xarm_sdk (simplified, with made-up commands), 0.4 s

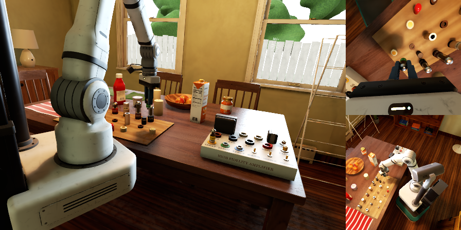R 417 200 151, 0 1 -100, 12 99 1, 19. Base. Camera -117 -536 400, 65 69 -32, 74 -67 6
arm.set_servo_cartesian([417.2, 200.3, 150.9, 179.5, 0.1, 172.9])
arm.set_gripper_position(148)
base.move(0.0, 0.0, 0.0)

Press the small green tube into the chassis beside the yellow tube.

arm.set_servo_cartesian([442.3, 103.2, 159.4, 179.7, 0.3, 169.6])
arm.set_gripper_position(1)
base.move(0.1, 0.0, 0.0)
